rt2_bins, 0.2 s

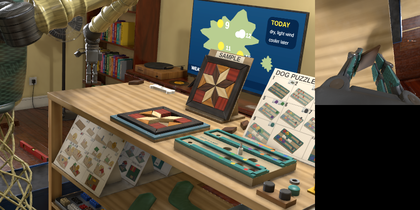R 644 89 970, 1 -1 -100, 63 78 0, 37. Base. Camera -739 -1576 1486, 72 64 -28, 68 -73 7

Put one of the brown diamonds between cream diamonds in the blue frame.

0 122 95 140 129 129 125 192 128 128 128
